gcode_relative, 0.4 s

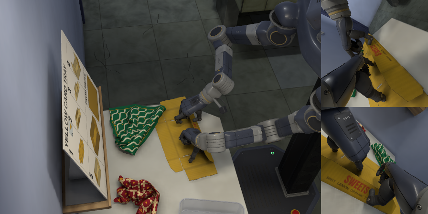R 471 -51 30, 14 2 -99, 98 12 14, 28, tips 18 18 106, 16 78 108, 6 44 74, -10 40 66, -22 39 60. L 492 62 14, 38 0 -93, -3 100 -2, 67, tips 15 11 123, 15 -99 125, 6 -44 75, -10 -40 67, -22 -39 60. Base. Camera 765 977 1484, -11 -61 -79, -99 16 1

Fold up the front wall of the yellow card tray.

T1 G91 G1 X-18.1 Y-1.5 Z11.0 A0.0 B0.0 C0.0 S31.2
T1 M100 (thumb) -0.6 -1.3 0.2
T2 G91 G1 X0.0 Y0.0 Z0.0 A0.0 B0.0 C0.0 S52.6
T2 M100 (thumb) -1.0 0.2 0.1
T2 M100 (index) -0.1 1.0 0.2
M100 (base) -0.3 0.0 0.0
